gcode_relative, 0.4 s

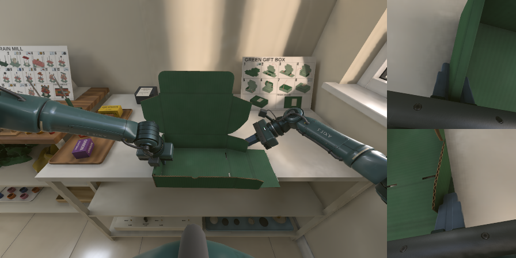R 557 -206 37, 4 74 -67, 100 -1 5, 0. L 483 123 22, 34 0 -94, -1 -100 -1, 9. Base. Head 0 39. Camera 114 0 480, 78 0 -63, 0 -100 0

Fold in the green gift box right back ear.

T1 G91 G1 X-41.2 Y42.0 Z2.3 A-20.7 B-10.3 C-0.9 S0.0
T2 G91 G1 X0.0 Y0.0 Z0.0 A0.0 B0.0 C0.0 S0.0
